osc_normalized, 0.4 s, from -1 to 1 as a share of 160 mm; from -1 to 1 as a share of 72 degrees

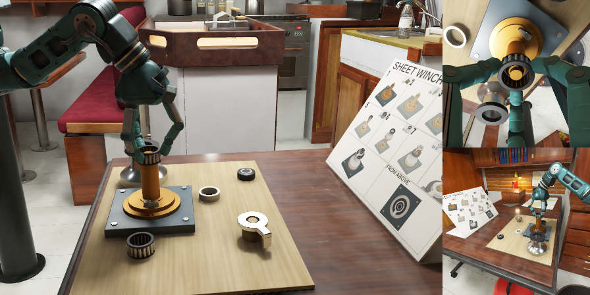R 454 -72 145, 0 0 -100, -98 -18 0, 40, tips 0 -29 152, 25 14 152, -24 14 152. Base. Camera 630 -761 417, -5 93 -36, 100 6 -1

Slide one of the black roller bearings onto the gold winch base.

[0.005, 0.001, -0.248, -0.001, -0.006, 0.000, 0.66, 0.000, 0.000, 0.000, 0.000, 0.000, 0.000, 0.000, 0.000, 0.000, 0.000, 0.000, 0.000]
